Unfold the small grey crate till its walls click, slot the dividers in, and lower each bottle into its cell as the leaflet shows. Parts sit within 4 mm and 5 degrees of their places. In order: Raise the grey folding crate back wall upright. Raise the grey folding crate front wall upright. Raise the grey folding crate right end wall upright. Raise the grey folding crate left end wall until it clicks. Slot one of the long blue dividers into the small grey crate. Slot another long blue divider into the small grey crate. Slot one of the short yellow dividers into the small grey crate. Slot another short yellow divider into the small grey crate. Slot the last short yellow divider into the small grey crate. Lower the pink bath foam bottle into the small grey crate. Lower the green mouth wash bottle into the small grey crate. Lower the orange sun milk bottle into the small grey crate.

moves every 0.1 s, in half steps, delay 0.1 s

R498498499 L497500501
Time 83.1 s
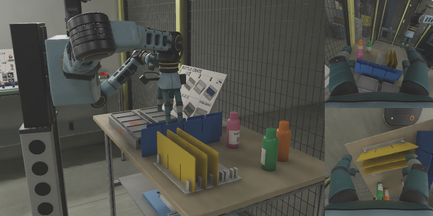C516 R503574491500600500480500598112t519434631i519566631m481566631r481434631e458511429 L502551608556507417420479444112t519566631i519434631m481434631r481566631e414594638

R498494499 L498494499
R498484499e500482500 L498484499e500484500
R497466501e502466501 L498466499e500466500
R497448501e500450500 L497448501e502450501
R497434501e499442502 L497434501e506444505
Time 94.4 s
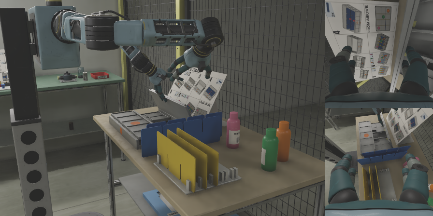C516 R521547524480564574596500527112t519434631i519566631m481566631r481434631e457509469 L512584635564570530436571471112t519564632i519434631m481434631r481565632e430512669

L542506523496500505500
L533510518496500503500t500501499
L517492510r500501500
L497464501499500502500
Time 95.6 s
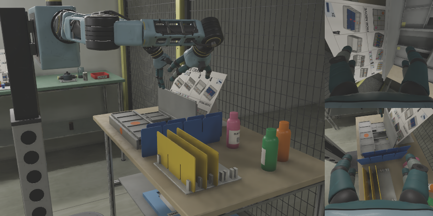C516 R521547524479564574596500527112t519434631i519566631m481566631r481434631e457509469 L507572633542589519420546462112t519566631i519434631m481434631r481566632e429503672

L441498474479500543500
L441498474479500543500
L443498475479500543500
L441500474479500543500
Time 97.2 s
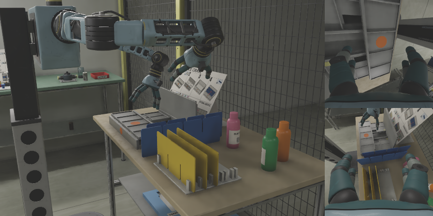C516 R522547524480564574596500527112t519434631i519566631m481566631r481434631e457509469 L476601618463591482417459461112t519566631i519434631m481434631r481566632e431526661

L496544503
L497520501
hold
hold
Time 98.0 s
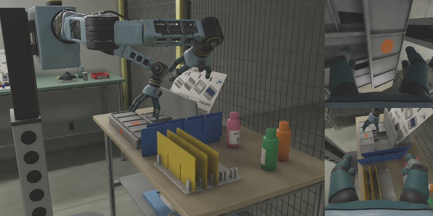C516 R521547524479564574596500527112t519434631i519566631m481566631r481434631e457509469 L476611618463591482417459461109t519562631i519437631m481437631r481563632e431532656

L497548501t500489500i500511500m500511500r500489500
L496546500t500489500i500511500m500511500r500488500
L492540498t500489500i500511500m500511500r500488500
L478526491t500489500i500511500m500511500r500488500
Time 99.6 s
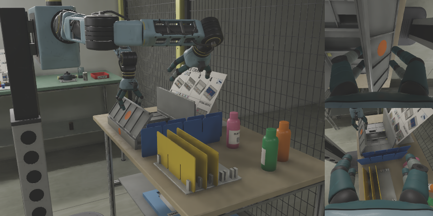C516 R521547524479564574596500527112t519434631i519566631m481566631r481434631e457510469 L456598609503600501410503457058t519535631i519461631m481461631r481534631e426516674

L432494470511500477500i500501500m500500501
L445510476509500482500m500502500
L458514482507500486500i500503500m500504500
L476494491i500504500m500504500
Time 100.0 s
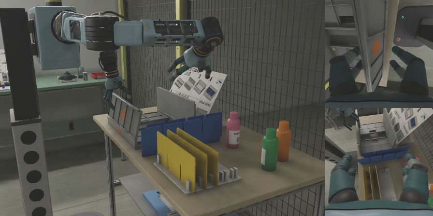C516 R521547524479564574596500527112t519434631i519566631m481566631r481434631e457510469 L446597604517598508411518458060t519535631i519460631m481460631r481535631e429516670

L496466500i500504500m500504500
L516436508498496499500m500503500
L529424514495488502500i500502500
L536438513489476504500
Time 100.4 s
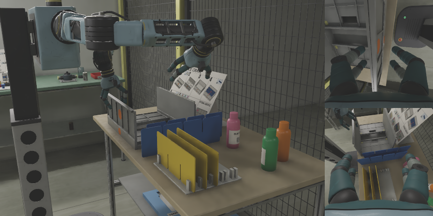C516 R521547524479564574596500527112t519434631i519566631m481566631r481434631e457510469 L446591604519598509412521457056t519535631i519463631m481464631r481535631e428512672

L537462511484468506500
L538486509481462507500
L538496509480460508500
L537498507480458508500
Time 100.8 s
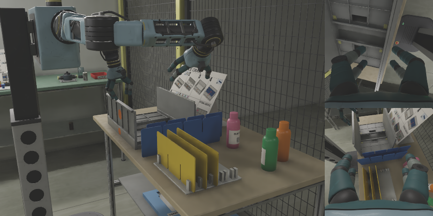C516 R521547524479564574596500527112t519434631i519566631m481566631r481434631e457510469 L452584605515599503421514440055t519535631i519464631m481464631r481535631e426512676

L536498508480458506500
L534498508480458506500
L536500508480458506500
L536500508480460506500
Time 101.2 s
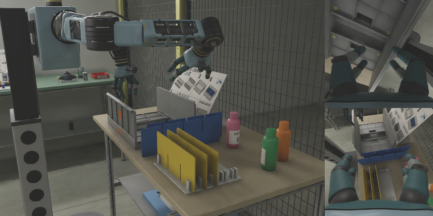C516 R521547524480564574596500527112t519434631i519566631m481566631r481434631e457510469 L458584606510599495437503422055t519535631i519464631m481464631r481535631e423514678

L536500508480460506500
L536500508480458506500
L534500508480458506500
L534500508480458506500
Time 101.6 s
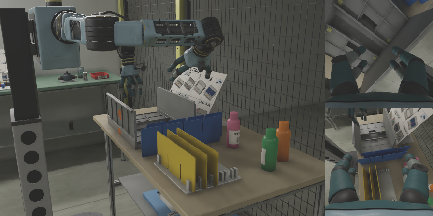C516 R521547524480564574596500527112t519434631i519566631m481566631r481434631e457510469 L465585607509599485458490410055t519535631i519464631m481464631r481535631e421517680

L534498508480458506500
L534500508481460507500
L534498508481460507500
L534500508480458506500
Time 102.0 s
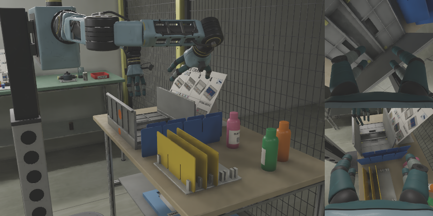C516 R521547524480564574596500527112t519434631i519566631m481566631r481434631e457510469 L471584608509597477481479404055t519535631i519464631m481464631r481535631e420520681

L534500508480458506500
L534500508480458506500
L534500508480458506500
L534504508480458506500
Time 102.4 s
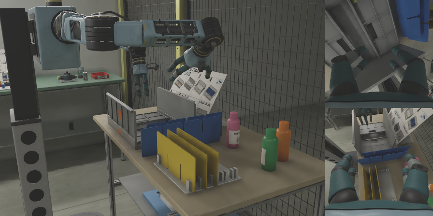C516 R521547524480564574596500527112t519434631i519566631m481566631r481434631e457510469 L477584609512594468505467406055t519535631i519464631m481464631r481535631e418523682

L534516508480460506500
L531544509481460507500
L530572508482464505500
L522596506488472503500
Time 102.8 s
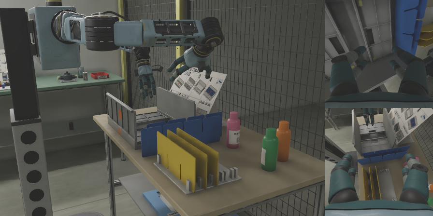C516 R521547524480564574596500527112t519434631i519566631m481566631r481434631e457510469 L483589610516590461528458414055t519535631i519464631m481464631r481535631e417528681

L512604503493482501500
L504594502
L499574502498496499500
L497546501
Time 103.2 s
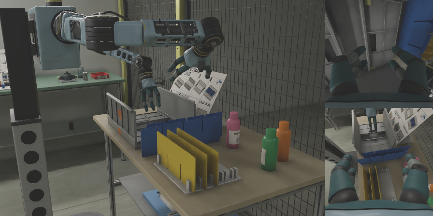C516 R521547524480564574596500527112t519434631i519566631m481566631r481434631e457510469 L486603610519589458538454419055t519535631i519464631m481464631r481535631e417534678

hold
hold
hold
hold
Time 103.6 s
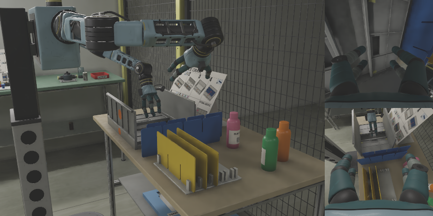C516 R521547524479564574596500527112t519434631i519566631m481566631r481434631e457510469 L486609610519589458538454420055t519535631i519464631m481464631r481535631e416537677

L492520498
L487542494
L486560491499500497500
L493564492
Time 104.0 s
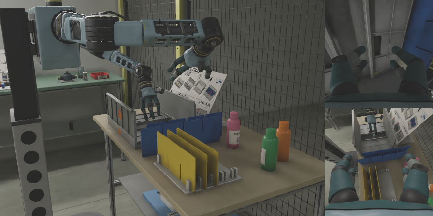C516 R521547524479564574596500527112t519434631i519566631m481566631r481434631e457510469 L485613610519589458538454420055t519535631i519464631m481464631r481535631e416538676

L496564494
L499558493
L504540487
L509520478
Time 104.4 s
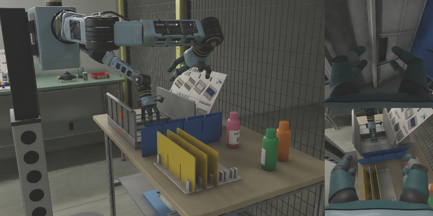C516 R521547524480564574596500527112t519434631i519566631m481566631r481434631e457510469 L485624608520588458537453420055t519535631i519464631m481464631r481535631e416544670

L510506480
L504498487
L501484494
L501466494496500498500
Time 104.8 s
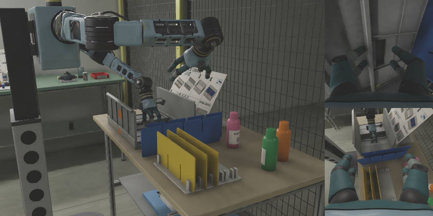C516 R521547524480564574596500527112t519434631i519566631m481566631r481434631e457510469 L486625605520589458538453420055t519535631i519464631m481464631r481535631e418544668

L503444490495500497500
L506430483495500497500e507470517
R494498499 L509422476495500497500e515468510
L514418467493500497500i500504500m500503500
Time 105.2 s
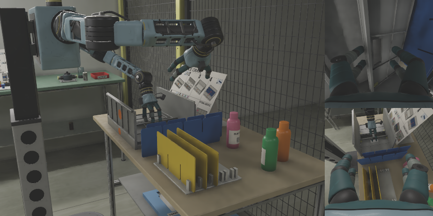C516 R521547524479564574596500527112t519434631i519566631m481566631r481434631e457510469 L487616604521587456537451421058t519535631i519462631m481462631r481535631e418542670

L517420460493500497500m500504500
L518422453493500497500i500505500
L520424450493500497500m500504499
L522430446493500497500
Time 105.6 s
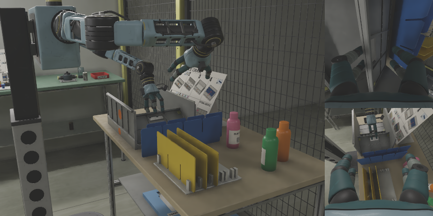C516 R521547524479564574596500527112t519434631i519566631m481566631r481434631e457509469 L491602596523585453536447423055t519535631i519464631m481464631r481535631e422536670

L525436443493502497500
L528442438493500497500
L529450434493500497500
L529460432493500497500
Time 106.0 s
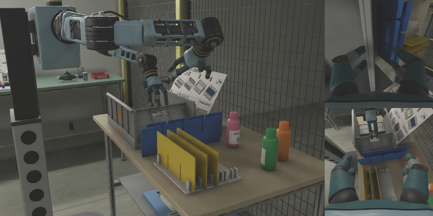C516 R521547524479564574596500527112t519434631i519566631m481566631r481434631e457509469 L496592585524583449535444425054t519535631i519465631m481466631r481535631e427533665

L525478439493500497500i500501499
L521494448
L518506458495500497500m500499501
L514508467
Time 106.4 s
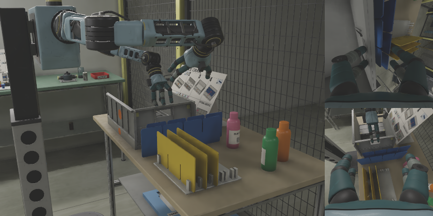C516 R521547524480564574596500527112t519434631i519566631m481566631r481434631e457509469 L500590576525581447534441427053t519535631i519466630m481466631r481535631e430534656

L506488483i500499501
L497464501m500499500
L487438523504500500500
L478432541512500503500i500499500
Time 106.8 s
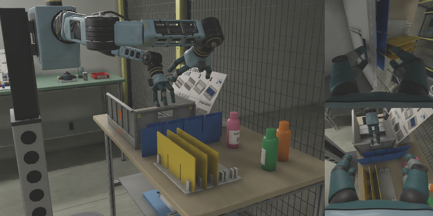C516 R522547524479564574596500527112t519434631i519566631m481566631r481434631e457509469 L501586574525580446534441427054t519535631i519465631m481464631r481535631e431532656

L470456557522500510500
L466492566531500515500
L463524571537500520500
L464536574541500520500
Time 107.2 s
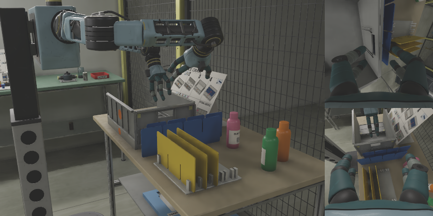C516 R521547524479564574596500527112t519434631i519566631m481566631r481434631e457509469 L496582585520589459538454420055t519535631i519464631m481464631r481535631e431526662

L463542576543500521500
L463542576543500521500
L462542575543500521500
L462542575543500521500
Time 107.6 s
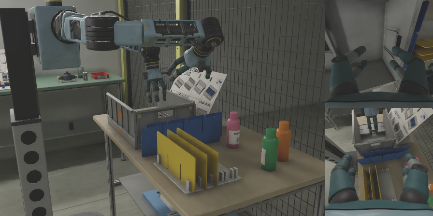C516 R521547524479564574596500527112t519434631i519566631m481566631r481434631e457509469 L490590597509598481542479412055t519535631i519464631m481464631r481535631e432523662

L463542573543500521500
L463544573543500521500
L463544573543500521500
L463544573543500521500
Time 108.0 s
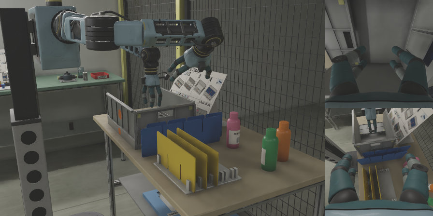C516 R521547524479564574596500527112t519434631i519566631m481566631r481434631e457509469 L484597609498600504543505410055t519535631i519464631m481464631r481535631e433522660

L463544576541500520500
L464544574541500520500
L464540569540500519500
L468536562537500516500
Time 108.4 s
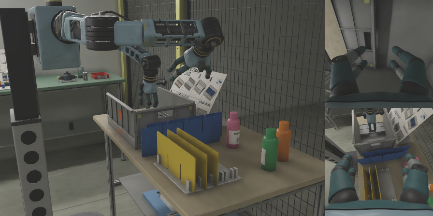C516 R521547524480564574596500527112t519434631i519566631m481566631r481434631e457509469 L479604622487595527541530414055t519535631i519464631m481464631r481535631e434524656

L473530551531502513500
L478524541524502509500
L486514524514500507500
L491506514
